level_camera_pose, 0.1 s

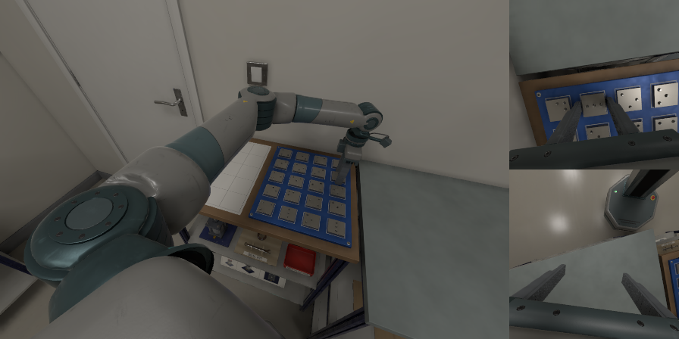R 569 328 15, 0 100 0, -72 0 69, 128. L 335 554 527, -1 100 1, -32 0 -95, 58. Base. Head 44 44. Camera 579, 0 70 71, 100 0 0
R642582254500600500428500569128 L584638382499600501468500405058 B500500500 E500500

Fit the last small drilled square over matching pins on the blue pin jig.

hold
